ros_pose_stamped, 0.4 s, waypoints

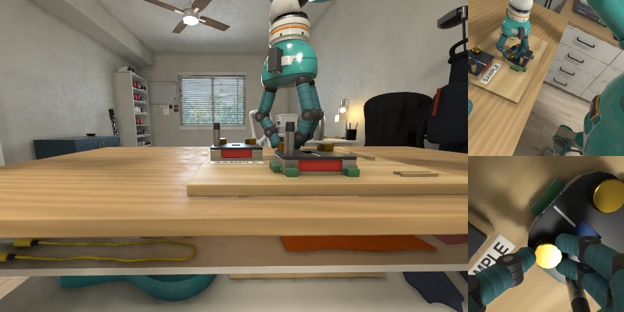R 503 -6 62, 0 -1 -100, -54 -84 0, 16, tips 0 -17 145, 12 16 146, -12 16 146. L 299 268 322, 29 -84 -46, -86 -44 27, 126, tips 0 75 145, 12 -74 147, -12 -74 147. Base. Camera 180 18 86, 97 19 -17, 19 -98 0
right_pose: {position: {x: 0.5028, y: -0.0057, z: 0.0616}, orientation: {x: 0.960, y: -0.281, z: 0.001, w: 0.003}}
right_gripper: {position: 0.0159}
right_thumb: {thumb_x: 0.0000, thumb_y: -0.0171, thumb_z: 0.1451}
right_index: {index_x: 0.0115, index_y: 0.0162, index_z: 0.1460}
right_middle: {middle_x: -0.0115, middle_y: 0.0158, middle_z: 0.1464}
left_pose: {position: {x: 0.2988, y: 0.2681, z: 0.3224}, orientation: {x: 0.764, y: -0.384, z: 0.371, w: 0.361}}
left_gripper: {position: 0.1261}
left_thumb: {thumb_x: 0.0000, thumb_y: 0.0751, thumb_z: 0.1454}
left_index: {index_x: 0.0115, index_y: -0.0741, index_z: 0.1465}
left_middle: {middle_x: -0.0115, middle_y: -0.0741, middle_z: 0.1465}
base: {forward: 0.0000, left: 0.0000, turn_left: 0.000}

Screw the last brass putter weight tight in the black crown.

right_pose: {position: {x: 0.5019, y: -0.0060, z: 0.0620}, orientation: {x: 0.999, y: -0.052, z: 0.002, w: 0.002}}
right_gripper: {position: 0.0244}
right_thumb: {thumb_x: 0.0000, thumb_y: -0.0202, thumb_z: 0.1453}
right_index: {index_x: 0.0115, index_y: 0.0201, index_z: 0.1461}
right_middle: {middle_x: -0.0115, middle_y: 0.0197, middle_z: 0.1464}
left_pose: {position: {x: 0.2985, y: 0.2681, z: 0.3226}, orientation: {x: 0.764, y: -0.384, z: 0.371, w: 0.361}}
